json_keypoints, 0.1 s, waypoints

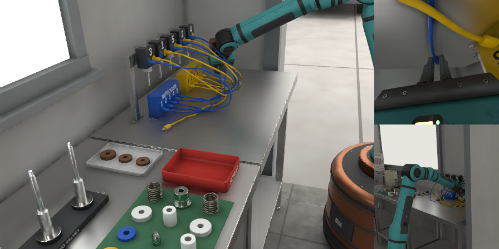R 840 118 828, 44 -47 -77, 73 69 0, 13. Camera 89 1572 1349, 49 -76 -44, -85 -52 -6
{"arm": {"points": [787.1, 174.1, 919.8, 827.7, 106.5, 827.8, 851.8, 129.2, 827.7]}}

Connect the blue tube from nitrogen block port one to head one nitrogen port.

{"arm": {"points": [707.9, 171.9, 941.4, 760.0, 114.0, 849.5, 773.0, 129.2, 849.5]}}
